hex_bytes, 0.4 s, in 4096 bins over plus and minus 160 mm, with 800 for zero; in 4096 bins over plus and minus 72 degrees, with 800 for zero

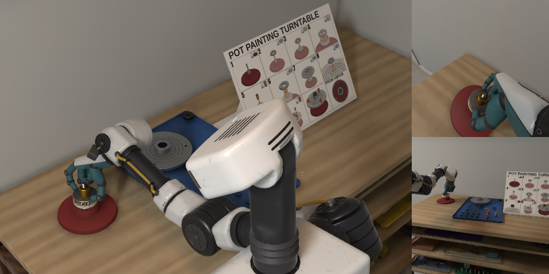R -295 1128 1209, -19 94 -29, -80 2 60, 32, tips 17 15 110, 17 79 109, 6 45 63, -10 43 56, -22 41 51. Base. Camera 1930, 0 62 79, 100 0 0

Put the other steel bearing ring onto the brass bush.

800800800800800800A7F7FD68F8A77D295B8C0800800800800800800800800800800800800
